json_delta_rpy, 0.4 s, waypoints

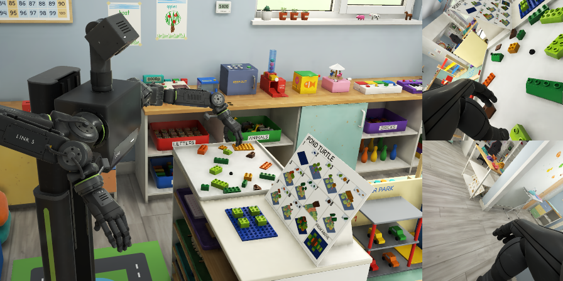R 277 -440 273, -1 0 -100, 92 -39 0, 81, tips 13 -10 103, 18 89 104, 3 90 105, -11 90 102, -24 88 86. L 364 633 75, 6 11 -99, -91 41 -1, 45, tips 12 -10 105, 20 -68 106, 5 -68 105, -8 -34 56, -18 -33 50. Base. Camera 675 -1260 910, -19 90 -40, 97 23 5

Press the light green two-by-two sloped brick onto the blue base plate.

{"right": {"thumb": {"thumb_x": -0.1, "thumb_y": 0.1, "thumb_z": 0.0}}, "left": {"position": {"x": -22.5, "y": 27.1, "z": -1.4}, "rotation": {"roll": 0.9, "pitch": 0.1, "yaw": 2.3}, "grip": 0.57, "thumb": {"thumb_x": 0.1, "thumb_y": 0.2, "thumb_z": 0.0}, "index": {"index_x": 0.0, "index_y": 0.2, "index_z": 0.0}, "middle": {"middle_x": 0.0, "middle_y": -0.1, "middle_z": 0.0}, "ring": {"ring_x": 0.0, "ring_y": 0.0, "ring_z": 0.1}, "little": {"little_x": 0.9, "little_y": 0.7, "little_z": 0.1}}, "base": {"forward": -0.2, "left": 0.0, "turn_left": 0.0}}
